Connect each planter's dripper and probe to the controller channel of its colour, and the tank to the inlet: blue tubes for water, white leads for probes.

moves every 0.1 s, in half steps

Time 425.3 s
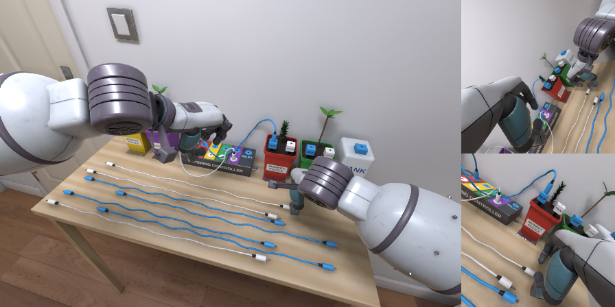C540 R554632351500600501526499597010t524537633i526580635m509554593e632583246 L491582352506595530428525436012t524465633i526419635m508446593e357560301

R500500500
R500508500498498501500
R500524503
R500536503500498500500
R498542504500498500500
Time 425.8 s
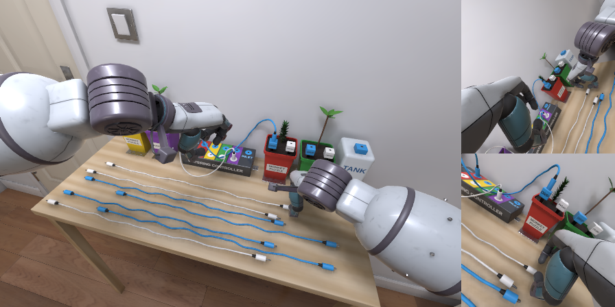C540 R554636351500600500525500597010t524537633i526580635m509554593e632585246 L491582352506595530428525436012t524465633i526419635m508446593e356560301

R500534503500498500500
R500524500
R500512500
hold
hold
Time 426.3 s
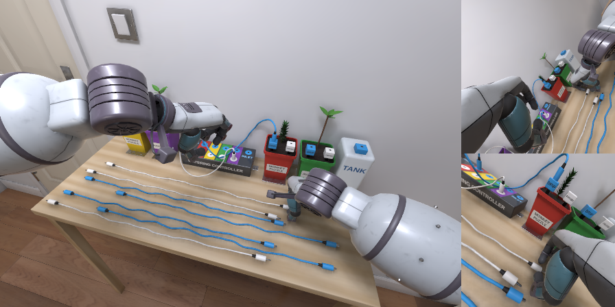C540 R554641352500600500524500597010t524537633i526580635m509554593e631588246 L491582352506595530427525436012t524465633i526418635m508446593e356560301

hold
Rt500502500i500497500 L507500499496500495500
Rt500504500i501495500 L518502496491500492500
L528502496486498488500
Rt500503500i501495500 L532504495485498487500
Rt500502500i500495500 L535504493483500485500
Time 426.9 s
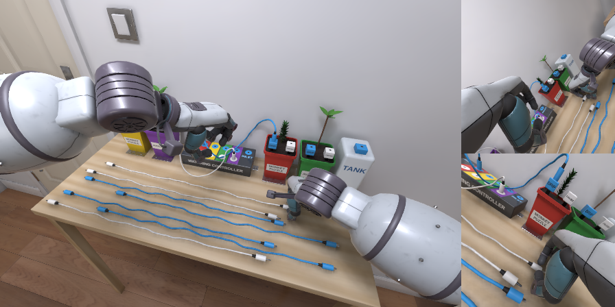C540 R554641352500600500524500597004t524540633i527575635m509554593e631588246 L496583351512597522430524433012t524465633i526418635m508446593e359561303

Rt500502500i500495500 L533504494483500485500
Rt500503500i500495500 L533502494483498485500
Rt500502499i500497499 L535504493483498485500
Rt501508495i502492495m500500497 L535504493483500485500
R500496500t502514492i503487491m500499496 L533506494482500484500
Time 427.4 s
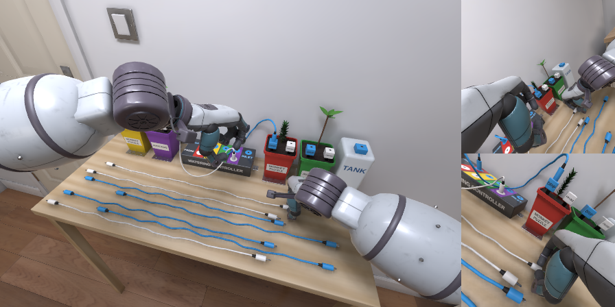C540 R554641352500600500524500597000t524542633i527570635m509554592e631588246 L505584349525597508433522429012t524465633i526418635m508446593e363565306

R499470498498500501500t502516492i503486491e501480502 L535504493484500482500e510510510
R495442496496500505500t502516493i503484491m500500496e504468502 L534504491485498484500
R489430493488498520500m500500496 L532504493483498485500
R481438492474496535500m500500496 L533504494483498485500
R477452493469494545500t503515493m500500496 L536506495483500485500
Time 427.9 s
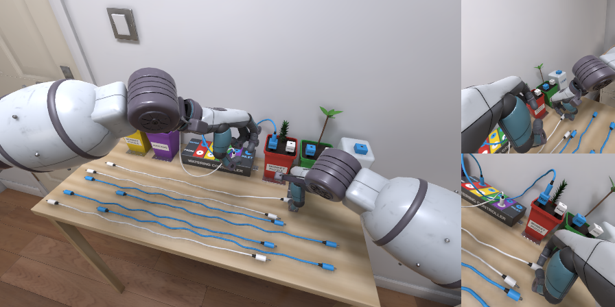C540 R551629350488599491522511597000t524544632i527570635m509554586e632582246 L514584346538592494437520425012t524465633i526418635m508446593e367568308

R474464492468494547500 L536506495483500485500
R475474491468494547500m500500496 L535510493482498484500
R474474492468494547500 L535510493484498482500
R471478492468494547500m500500497e490520510 L537520492485500484500
R471478492468494547500 L536528495487500487500
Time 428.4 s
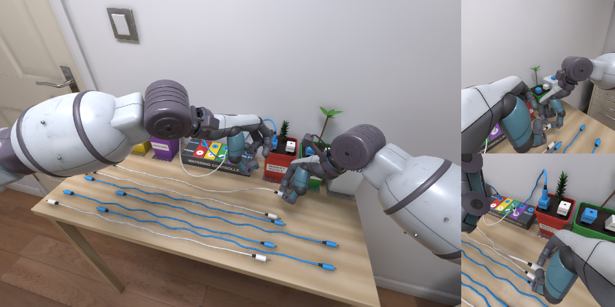C540 R543621347453581465506543590000t524544632i527570635m509554581e631586247 L524586344550585481440518422012t524465633i526418635m508446593e371574311

R473480491467494549500m500501498 L530540497491500492500
R473480491468496547500 L522546498494498495500e507522502
R475484491471496541500 L514546499
R477486493476496534500 L510542500
R486492495486498521500 L510554503
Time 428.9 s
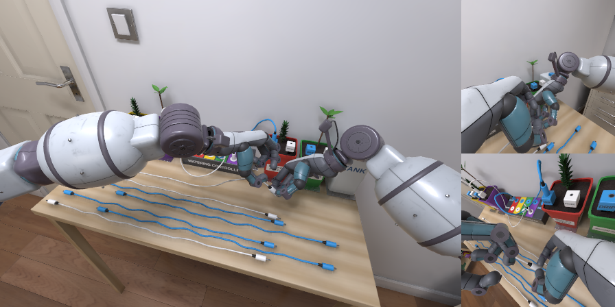C540 R535615343431547446482562576000t524544632i527570635m509555579e627594250 L530597343553582477441516421012t524465633i526418635m508446593e374580312

R494498499495500509500 L508568507
R500500500 L506564508
L505550506e502520499
L504526502
hold
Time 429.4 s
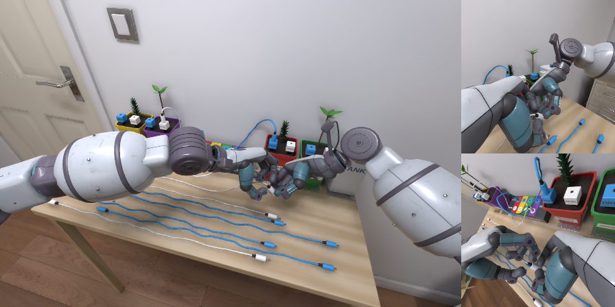C540 R535615343429543444480563575000t524544632i527570635m509555579e626596250 L531610345553581477441516421012t524465633i526418635m508446593e375587311

L500500500
hold
hold
hold
L508510497510490500500t500498500i500502500
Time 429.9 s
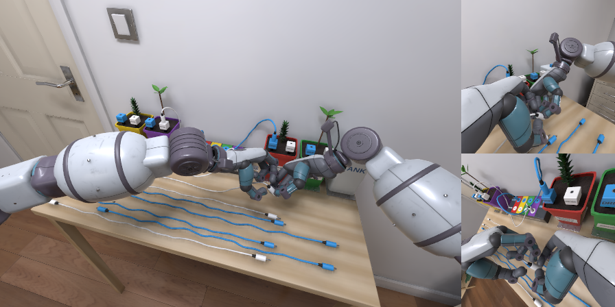C540 R535614343429543445480563575000t524544632i527570635m509555579e626596250 L531610345553581477441516421012t524465633i526418635m508446593e374587311

L514516495518482496500t500495500i500505500
L514516492515484496500
L512510493i501505500
L509506495i501505500
Li501505500
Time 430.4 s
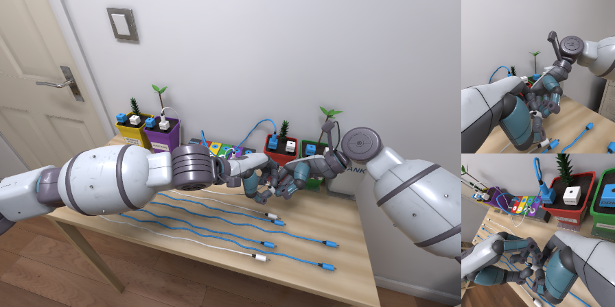C540 R535614343429543445480563575000t523544632i527570635m509555579e626596250 L533613344556582489449524417004t524460633i527425636m509446591e376591311

Lt500498500i500500499
L505504496t500497500i500499499
Lt500496500
Lt500496500
Lt500496500
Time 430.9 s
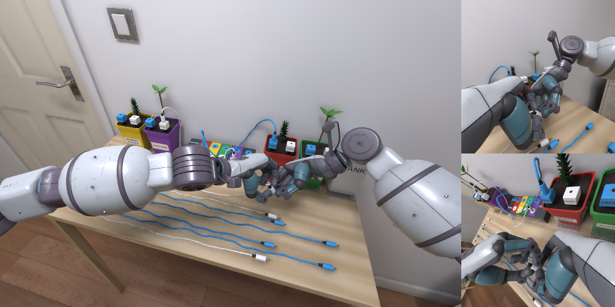C540 R535615343429543445480563575000t523544632i527570635m509555579e626596250 L534613344556582489449524417001t524457633i527424635m508446591e376592311

L503502498t501493497i501508497m500499500
Rt505514494i503484490m500501499 Lt502485491i503516492m500500497
Lt503478486i504522487m500500496
Lt503479487i504521488m500500496
Lm500500496
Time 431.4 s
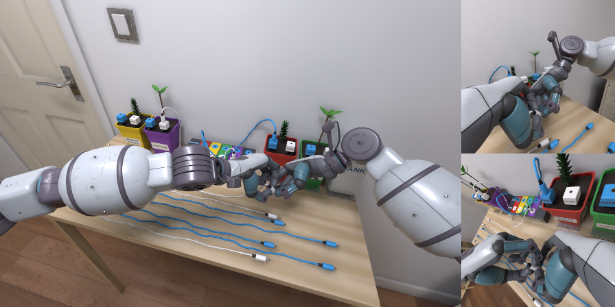C540 R535615343429543445480563575000t524544632i530569635m509556578e626596250 L533613344556582489449524417000t524455633i528427634m509446587e376591311

Rt502509496i500489493 Lm500500496
R497500500t500502499i499498499 Lm500500496
Rt500499500i499500500 Lm500500496
R499500498i500501500
R502502499t501499500 Lt504478487m500500497
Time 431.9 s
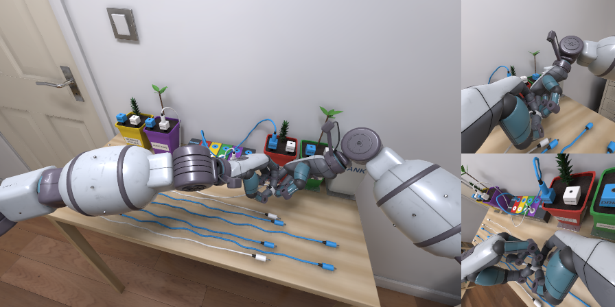C540 R535615343429543445480563575001t523542633i529571636m509556578e626596250 L534613344556582489449524417000t523455633i527427634m509445581e376592311

R506506498t501499500i501501500
R515510496t501496500i501504500 Lm500499498
R528516496t500491502i499511500m500499506e509498488
R538516500t500491501i497512500m500499507
R545512506t500495500i497507500m500500507
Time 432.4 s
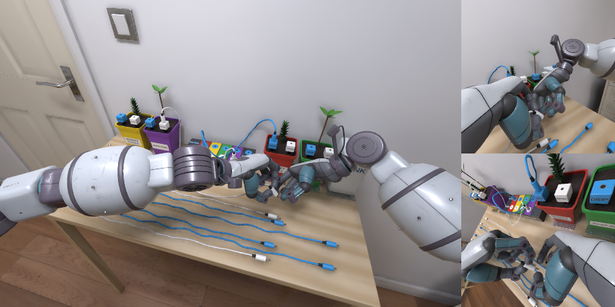C540 R540617343429543445480563575013t524534634i529580636m509555583e628596248 L534613344556582489449524417000t523455633i527427634m509444579e376591311

R539508508t500500499i497502499m500500508
R522504506i498499500m500500507
Ri499499500m500499506
hold
hold
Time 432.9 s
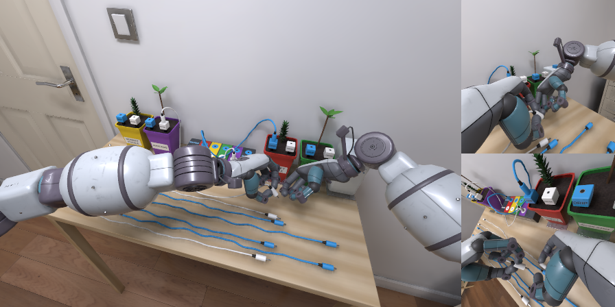C540 R545618344429543445480563575013t524534633i526582635m509554592e628596247 L534613344556582489449524417000t523455633i527427634m509444579e376592311

R508492491509496493500t500499501i499501500 L507488512506506505500
R521482481522492483500t500495501i499505500 L516474523513514513500
R533472471534488476500t500492502i499508500 L523458536518522519500
R540468464541486471500t500489502i499510501 L526450540518526524500
R540466461543484467500t497490506i498510506e541458445 L530446545520530525500e555422531
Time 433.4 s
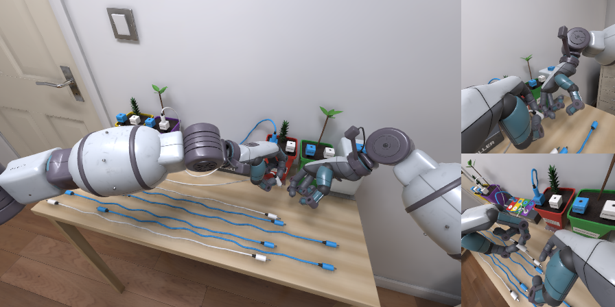C540 R551615339441564451483549585024t524527635i525589636m509554592e634591240 L537607351545589491436525428000t523455633i527427634m509444579e383582316

R540466461544484466500t497493505e540458441 L530446545522530526500e559424527
R539468459544484468500e538464435 L528448546522530526500
R539468459544484468500 L527448545522528526500
R539470459544484468500 L529450543522528526500
R541470458544484468500 L530450545522528526500
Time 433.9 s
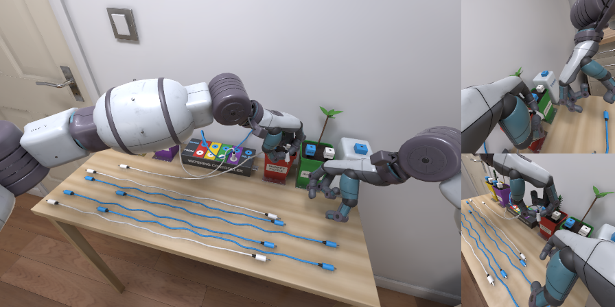C540 R563608330470592476480518596035t521520640i523596641m509554592e643583224 L544594363523597501415520452000t523455633i527427634m509444579e399565322

R540472456544484468500t502500500 L530454548522530526500
R540472456544484468500 L531458552522528526500
R538476458543484467500 L532482564519524521500e579472510
R538476458542486470500e522478404 L529504573515518516500e575486508
R531480465536488475500 L522526567510510510500e555502505
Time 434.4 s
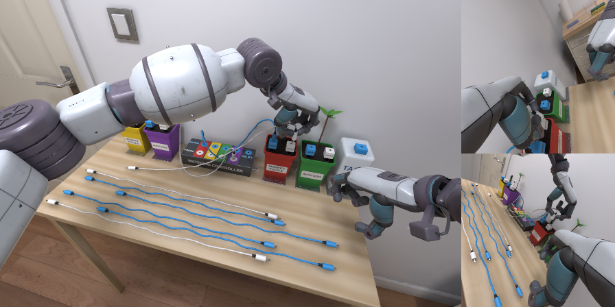C540 R574601321499599512468489594035t523520640i523596641m509554592e650578202 L551588378505599513404509475000t523455633i527427634m509444579e419558325

R524484476526490482500 L514528550505504504500
R510494487513494490500 L505520526
R505498496 L501508512
hold
hold
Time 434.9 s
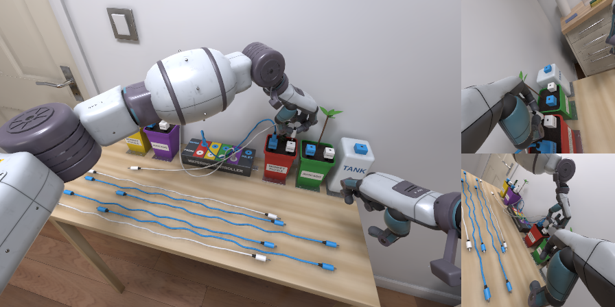C540 R577599318506597524462480590035t523520640i523596641m509554592e652576193 L553591385504599515403508477000t523455633i527427635m509444579e424559326

hold
hold
L499508498500500503500
L499516498498500504500
L502520499
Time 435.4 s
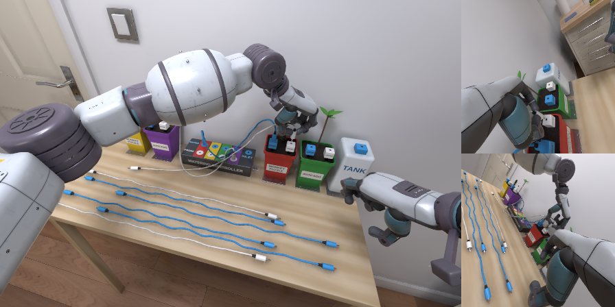C540 R577599318506597523462481591035t523520640i523596641m509554592e652576193 L552593385503599515403506477000t523455633i527427635m509444579e424559326

L502518499
L500518500
L498518501
L500522500
L500526500
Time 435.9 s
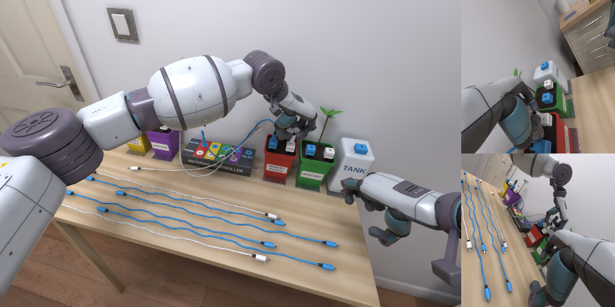C540 R577599318506597523462481591035t523520640i523596641m509554592e652576193 L553597384503599515403506477000t523455633i527427634m509444579e424562326

L500528503
L500534503
L501540502
L501540502e498510501
L501534502
